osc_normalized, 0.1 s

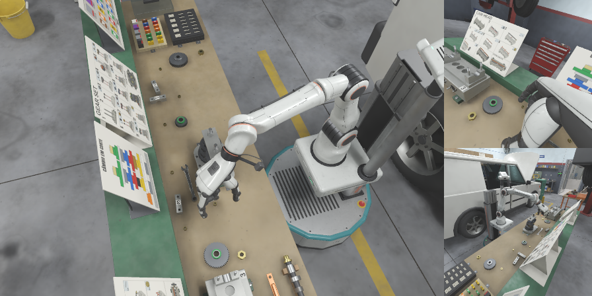R 664 225 972, -7 29 -96, 98 22 -1, 69, tips 22 5 177, 22 129 178, 9 62 105, -14 57 94, -30 55 85. Base. Camera 790 641 2060, -15 -50 -85, -96 28 1

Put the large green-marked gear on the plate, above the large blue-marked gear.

[0.028, 0.117, -0.074, 0.065, 0.012, 0.032, -0.02, 0.000, 0.000, 0.000, 0.000, 0.000, 0.000, 0.000, 0.000, 0.000, 0.000, 0.000, 0.000, 0.000, 0.000, 0.000, 0.000, 0.000, 0.000]
